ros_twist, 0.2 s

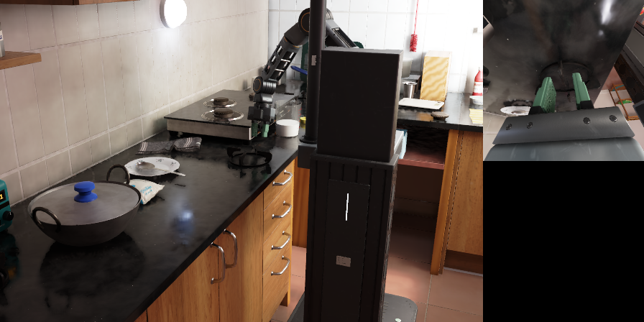R 123 435 82, -30 -1 -95, 2 -100 1, 32. Base. Camera -1715 -300 672, 86 38 -34, 40 -92 0

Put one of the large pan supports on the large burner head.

twist: {linear: {x: -0.049, y: 0.012, z: -0.049}, angular: {x: 0.00, y: 0.00, z: 0.00}}
gripper: {position: 0.032}
cmd_vel: {linear: {x: 0.000, y: 0.000}, angular: {z: 0.00}}
